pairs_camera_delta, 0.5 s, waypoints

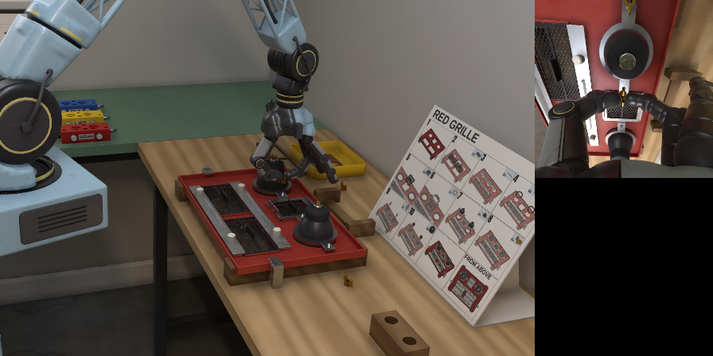R 36 1 1663, -7 91 40, 93 -9 36, 6, tips 0 -17 158, 30 111 168, 0 12 161, -30 111 167. Camera 728, 6 -91 -41

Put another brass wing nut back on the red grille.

position x=+3 y=+14 z=+2 rotation rx=-0.1 ry=+0.3 rz=-0.3 grip=-6 thumb thumb_x=+0 thumb_y=+3 thumb_z=-2 index index_x=+0 index_y=+0 index_z=+0 middle middle_x=+0 middle_y=-4 middle_z=-2 ring ring_x=+0 ring_y=+0 ring_z=+0
